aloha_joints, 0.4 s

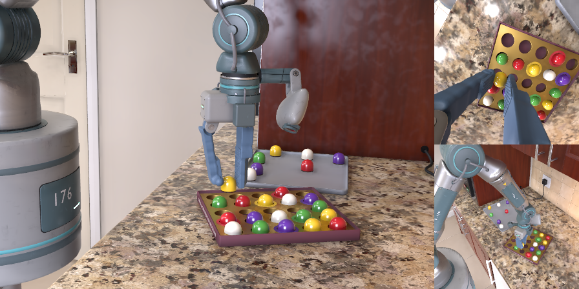R joints 3 31 119 1 30 58, 497 -19 69, 0 1 -100, 88 48 0, 24. Torso joints 285. Camera 727 -977 361, -26 94 -23, 96 27 2
[0.046, 0.542, 2.076, 0.021, 0.523, 1.010, 0.26, 0.285]

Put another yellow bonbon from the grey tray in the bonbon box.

[0.073, 0.576, 2.090, -0.004, 0.480, 1.040, 0.26, 0.285]
